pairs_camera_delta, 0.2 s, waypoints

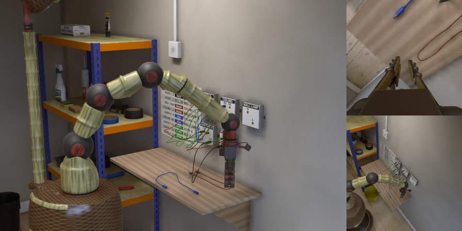R 253 301 2098, 1 97 23, 7 -23 97, 24. Base. Camera 854, 0 -97 -24

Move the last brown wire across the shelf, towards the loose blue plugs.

position x=-5 y=-3 z=+52 rotation rx=+0.2 ry=+0.7 rz=+0.1 | base forward=+0 left=-1 turn_left=+0.0
